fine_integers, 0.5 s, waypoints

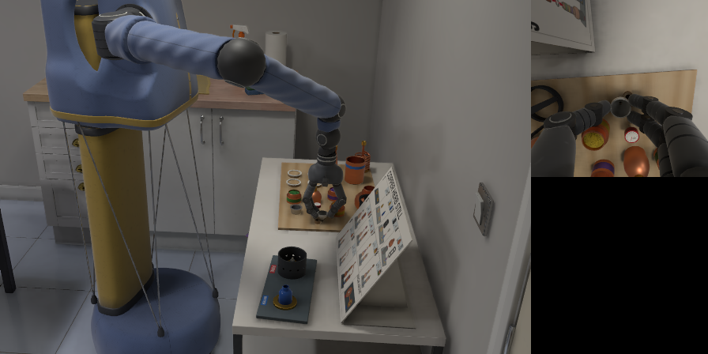R 739 -150 48, 0 0 -100, -99 -14 0, 27, tips 0 -26 177, 15 24 179, -15 24 178. Base. Camera 1086 -1845 994, -28 86 -43, 95 32 2
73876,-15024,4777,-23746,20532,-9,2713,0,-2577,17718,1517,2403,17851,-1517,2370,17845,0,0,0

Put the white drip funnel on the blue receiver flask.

73882,-15015,4749,-23734,20536,-17,1042,0,-1498,17326,1517,1504,17614,-1517,1591,17558,-2,11,1
